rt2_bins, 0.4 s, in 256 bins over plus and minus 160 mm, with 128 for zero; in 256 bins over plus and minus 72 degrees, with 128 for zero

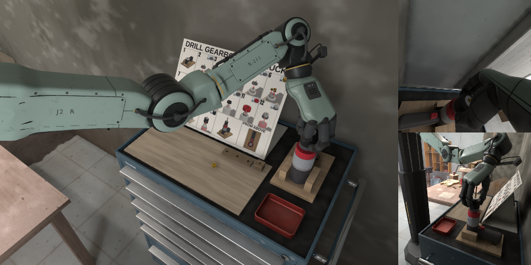R 714 -327 181, 0 0 -100, -46 -89 0, 39, tips 19 26 149, 31 83 151, 8 85 150, -14 49 80. Base. Camera 130 -502 711, 53 52 -67, 67 -74 -5

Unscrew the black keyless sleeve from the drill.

0 128 128 129 128 128 149 212 130 148 123 127 121 126 128 118 125 128 128 124 128 128 128
